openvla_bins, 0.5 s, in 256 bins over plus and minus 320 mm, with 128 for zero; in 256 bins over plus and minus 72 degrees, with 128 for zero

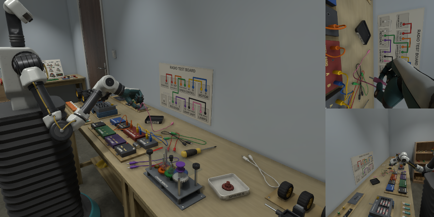R -114 -2 1172, 66 75 -5, 41 -31 86, 0, tips 17 36 105, 19 56 107, 6 46 62, -10 43 56, -22 42 51. Base. Camera 533, -3 -95 -31

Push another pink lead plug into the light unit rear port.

102 154 103 132 151 130 1 128 128 128 128 128 128 128 128 128 128 128 128 128 128 128 128 128 128
